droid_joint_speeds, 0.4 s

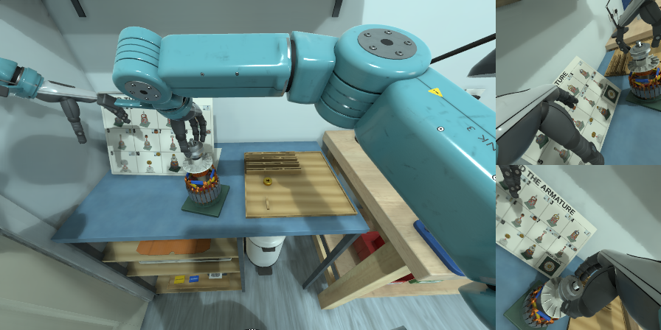R joints 121 -1 -95 78 74 -93 98, 555 48 1055, 0 3 -100, 94 -34 -1, 54, tips 15 12 124, 21 81 126, 4 81 125. L joints 104 34 -63 39 102 -83 -39, 667 290 1067, -5 -14 -99, -68 73 -7, 96, tips 15 12 123, 21 -106 124, 4 -106 125. Torso joints 242. Base. Head -12 42. Camera 177 -17 1303, 73 -15 -67, -21 -98 0

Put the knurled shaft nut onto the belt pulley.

[0.03, 0.37, 0.06, 0.40, -0.01, 0.02, -0.10, 0.43, 0.000, 0.000, 0.000, 0.000, 0.000, 0.000, 0.000, 0.000, 0.000, 0.00, 0.00, 0.00, -0.01, 0.00, 0.00, 0.00, 0.00, 0.000, 0.000, 0.000, 0.000, 0.000, 0.000, 0.000, 0.000, 0.000, 0.000, 0.000, 0.000, 0.000, 0.00, 0.00]
